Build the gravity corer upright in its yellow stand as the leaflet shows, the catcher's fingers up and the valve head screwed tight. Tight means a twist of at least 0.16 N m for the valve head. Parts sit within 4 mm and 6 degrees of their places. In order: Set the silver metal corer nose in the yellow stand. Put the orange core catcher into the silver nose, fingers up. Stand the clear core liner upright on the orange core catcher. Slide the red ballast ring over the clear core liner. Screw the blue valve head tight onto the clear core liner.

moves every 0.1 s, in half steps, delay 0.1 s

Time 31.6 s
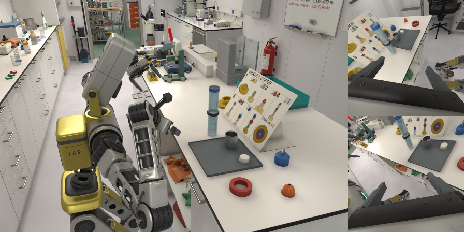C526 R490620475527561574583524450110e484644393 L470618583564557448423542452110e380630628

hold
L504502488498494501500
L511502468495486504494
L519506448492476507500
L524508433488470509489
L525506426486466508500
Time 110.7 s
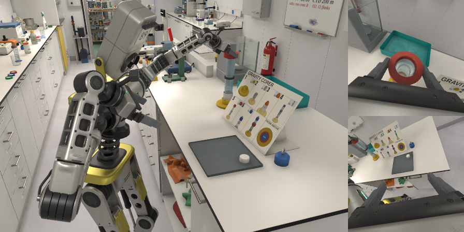C526 R482591443564561547542524412110e431616377 L582602654573559535543500410084e479605630

L499550498
L498570501
L498572501
L497572499
L497568499
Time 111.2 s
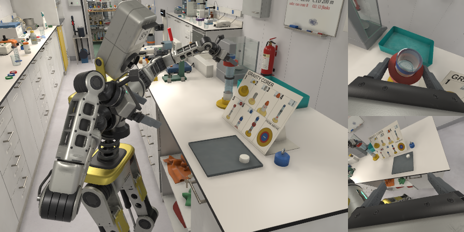C526 R482591443564561547542524412110e431616377 L582617655573559535543500410084e474609632

L497556499
L497542499
L499528496
L499522498500500500518
L499510498
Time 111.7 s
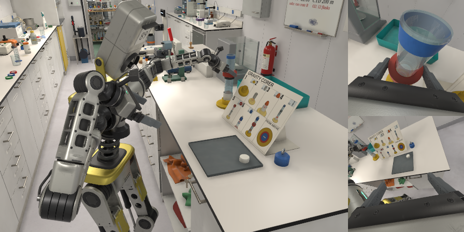C526 R482591443564561547542524412110e431616377 L582631654573559535543500410084e471611632

hold
hold
L499504503
hold
hold
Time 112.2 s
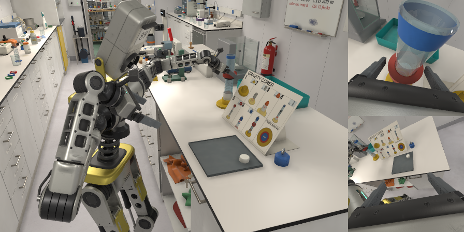C526 R481591443564561547542524412110e431616377 L582631654573558535543500410102e471611632

hold
hold
hold
L501500502
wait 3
L476498488e479522502
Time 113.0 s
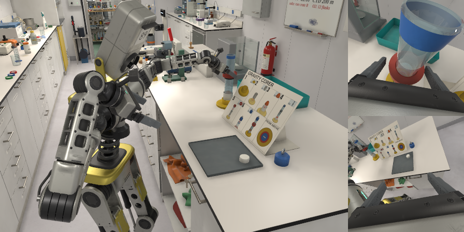C526 R481591443564561547542524412110e431616377 L582632655573559535543500410102e471611632

L448496477
L425494466499498498500
L414494460498496501500
L420500458492486501500
L432508462485476501497e462528495
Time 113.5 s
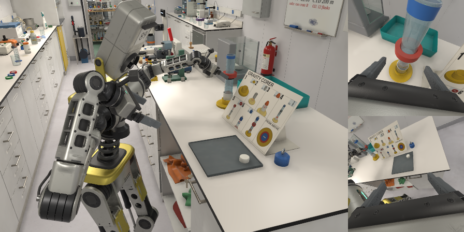C526 R481591443564561547542524412110e431616377 L564630645572559537547498412102e457620632

L449514468483470500500
L461518472483468500500
L466518472483468500500
L466518472483468500500
L466518472483468500500
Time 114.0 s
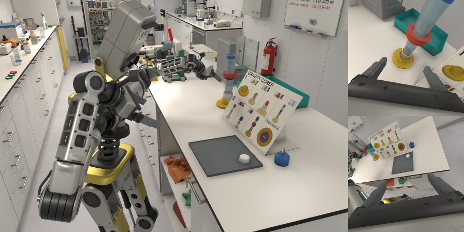C526 R481591443564561547542524412110e431616377 L553635637560565546570485430099e454622631

L466516472482468498497
L466516472480468499500
L466518472481468501500e513504499
L466518472483468500500
L468516472483468500497
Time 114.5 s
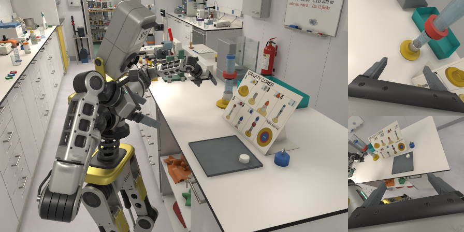C526 R481591443564561547542524412110e432616377 L544639630547572551586474457096e457622631

L467516470481468501500
L465518470481468501500
L465518470483468500500
L465516470483470500500e509486501
L470514473485472499500e504480505
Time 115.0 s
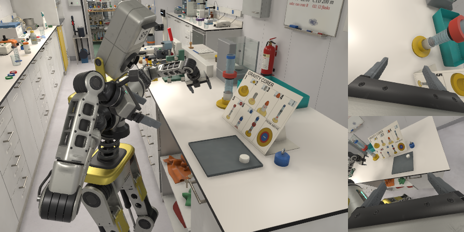C526 R481591443564561547542524412110e432616378 L535644621533580550594469488093e459620632

L474514478487476499497e503482503
L480512482489482500500e504486500
L487506488492488501500e503490501
L493504494
L497502499498498501500
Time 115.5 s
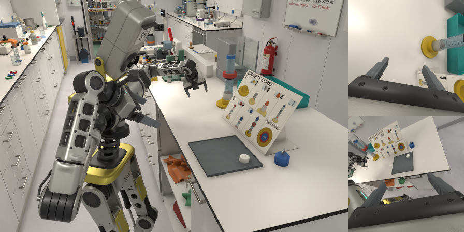C526 R481591443564561547542524412110e431616377 L531646617526584547595469505090e460617633

hold
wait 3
B500500498
B500500490
B500500480
L501500497 B500500469
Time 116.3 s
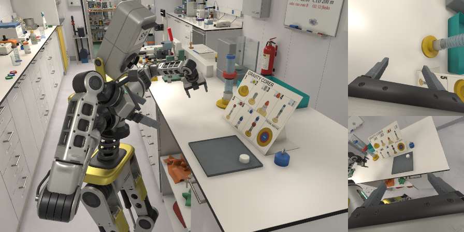C526 R480591442564561546540524412110e428616378 L533646615526585547595469503090e463617632

B500500459
R499500498 B500500449
B500500441
L501498497 B500500434
B500500428
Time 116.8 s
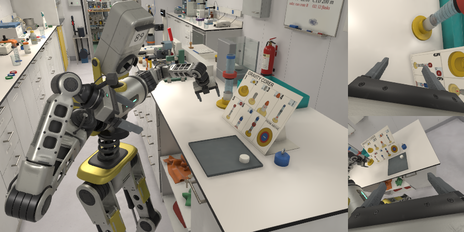C526 R468591434572561534524524406110e402616381 L550646595534584541594469486090e487617623

R498500501 B500500424
L500500500 B500500421
B500500419
B500500419
B500500421
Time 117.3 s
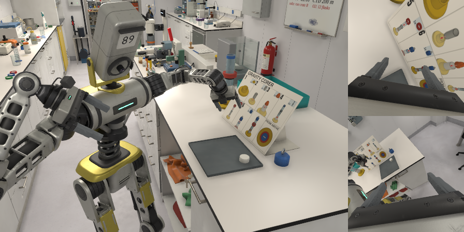C526 R445591427578561512496524403110e367616395 L570646557544584530586469460090e518617602

B500500424
B500500428
B500500434
B500500441
R502500499 B500500449
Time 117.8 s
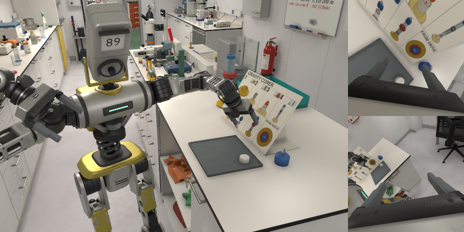C526 R423591427579561491470524408110e340616415 L578646519551584517573469439090e539617576

L501500502 B500500458
B500500468
L501500502 B500500479
B500500490
R502500499 L501500502
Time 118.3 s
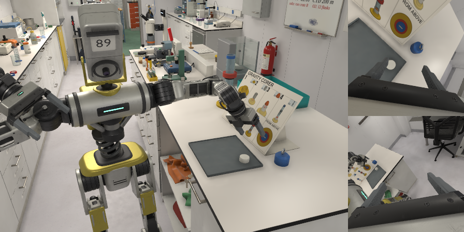C526 R413591428577561481459524412110e330616425 L578646501553584511564469430090e546617565

hold
hold
hold
L509504501497492503500
L522510500494482507500e507482495
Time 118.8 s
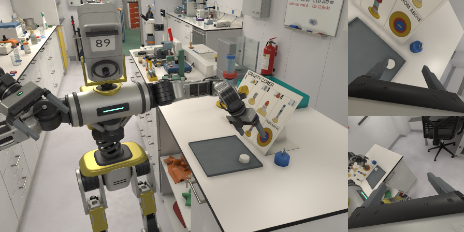C526 R413591428577561481459524412110e330616425 L579646501552585510565469430090e546617565

L530514499491474510500e510482488
L533516498488470513500
L536516499486466514500
L539516500488466513500
L538516498488468513500
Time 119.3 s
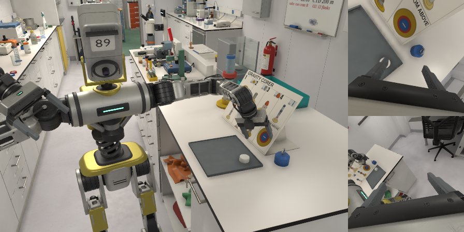C526 R413591428577561481459524412110e330616425 L587650501540591514584471453090e549613561

L536518499488468513500
L536516499488466513500
L536516499488466513500
L537516497488468513500
L537516497488468513500
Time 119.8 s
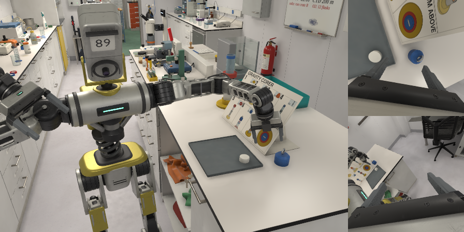C526 R413591428577561481459524412110e330616425 L596654501525596514596478481090e551611558

L536516499488468513500
L536516499487468511500
L537516497487466511500
L536514495488466513500
L535514495490470512500
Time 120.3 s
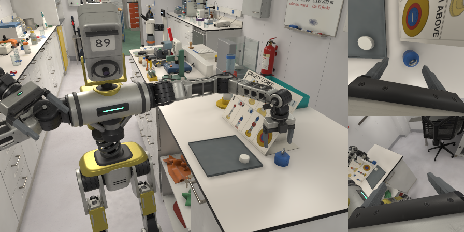C526 R413591428577561481459524412110e330616425 L607659500508599507598491517090e555607550

L531512497491474510500
L523508498492480507500
L515506499495488504500
L506502500498494501500
L502500499
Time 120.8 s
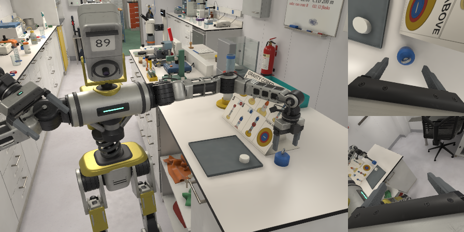C526 R413591428577561481459524412110e330616425 L613661500500600501594500535090e557605545

hold
hold
hold
L499522503
L499544503
L498558505
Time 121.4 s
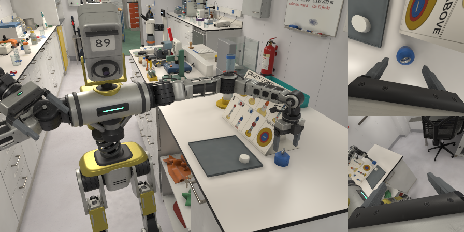C526 R413591428577561481459524412110e330616425 L613664500500600501594499535090e557606545

L497560503
L497554503
L498544501
L500532500
L500524500
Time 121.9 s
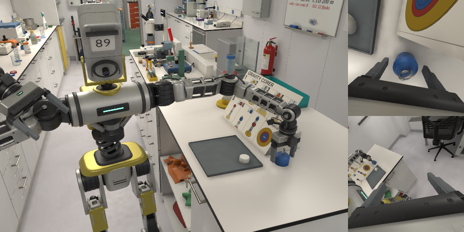C526 R413591428577561481459524412110e330616425 L613678501500600501594499535090e558607544

L501514502
hold
hold
hold
hold
L500500500500500500460
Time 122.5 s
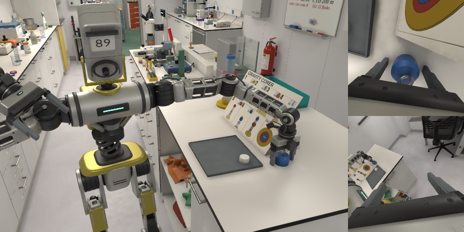C526 R413591428577561481459524412110e330616425 L613681501500600501594499535090e558607543

L500500500500500500460
L500500500500500500460
L500500500500500500490
L500484500500500500490
L497454499500500500490
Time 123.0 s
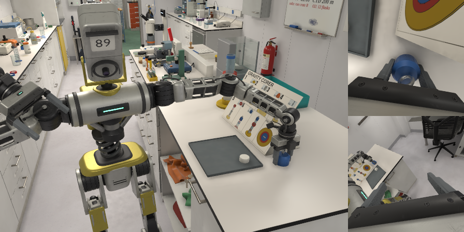C526 R413591428577561481459524412110e330616425 L613680501500600501594499535059e558607544

L487424499
L473406502
L460398502
L450398504e486512531
L446398504e487512522
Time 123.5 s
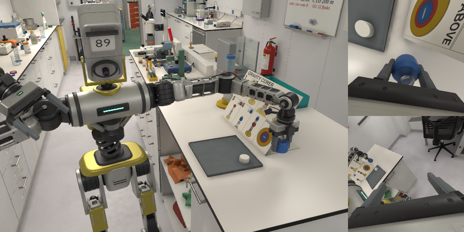C526 R413591428577561481459524412110e330616425 L608661501501600500594499535059e555607550

L446400504e492510512
L456416502
L471448502
L481468501
L485474499
